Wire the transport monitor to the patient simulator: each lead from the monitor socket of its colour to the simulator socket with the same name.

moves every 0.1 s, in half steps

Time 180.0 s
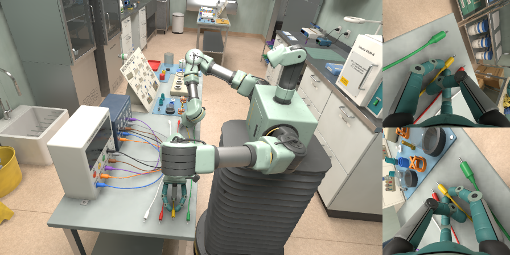C535 R505688524483572568518570431021t500528603i512506646m488506646e512601538 L497688382501572431502431428021t500471603i512495646m488494646e500608364

Ri504508503m495509503 Li504492503m496492503
Ri504510504m494510504 Li492500499m508501499
Ri505511504m493512504 Li483506491m518507491
Lm517507491
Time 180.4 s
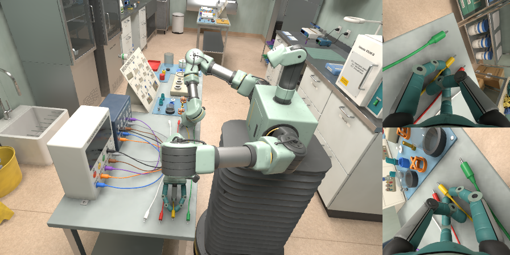C535 R505688524483571568518570431022t500528602i513507646m488507646e512601538 L497689382501572431501431428016t500471603i509496645m491496645e500608364

Li487503493m514504493
Li487501495m512501495
Lm512500495
hold
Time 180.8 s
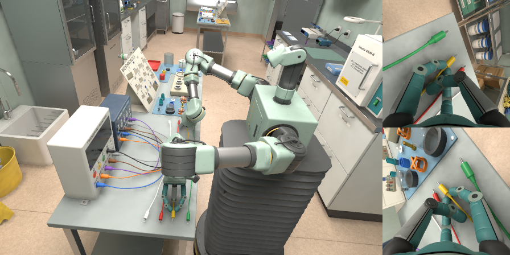C535 R505688524483571568518570431023t500528602i513507647m487508646e512601538 L496689382501572431501431428016t500472603i509497645m491497645e500608364

hold
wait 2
Ri491495498m509494498
Ri481489488m519488489
hold
